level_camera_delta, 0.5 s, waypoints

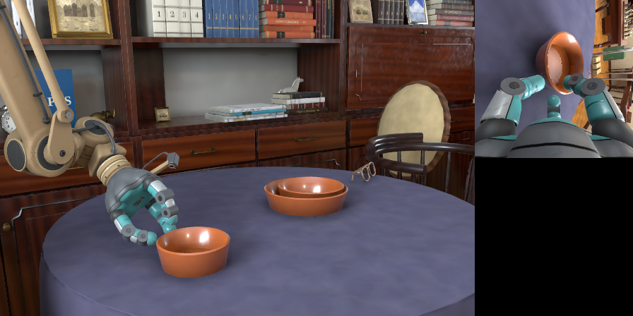R -138 258 720, 65 62 -44, -23 -40 -89, 33, tips 0 -27 119, 23 13 119, -23 14 120. Camera 310, -1 20 98, 100 3 0

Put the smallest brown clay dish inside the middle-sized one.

R510521493500500500501t500500501i500500501m500500500
